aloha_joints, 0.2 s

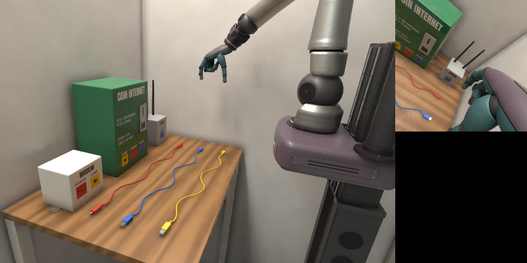R joints 42 4 1 114 39 39 -66, 426 -204 344, 0 1 -100, 100 -1 0, 57, tips 15 -5 125, 15 92 124, 6 43 74, -10 40 67, -22 39 60. Torso joints 791. Camera 182 748 464, 27 -90 -34, -95 -31 6
[0.736, 0.072, 0.018, 1.987, 0.679, 0.685, -1.152, 0.60, 0.015, -0.005, 0.125, 0.015, 0.092, 0.124, 0.006, 0.043, 0.074, -0.010, 0.040, 0.067, -0.022, 0.039, 0.060, 0.791]

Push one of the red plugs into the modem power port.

[0.648, 0.135, 0.073, 1.990, 0.686, 0.568, -1.008, 0.45, 0.015, 0.005, 0.122, 0.016, 0.079, 0.111, 0.007, 0.044, 0.075, -0.010, 0.040, 0.067, -0.021, 0.039, 0.059, 0.791]
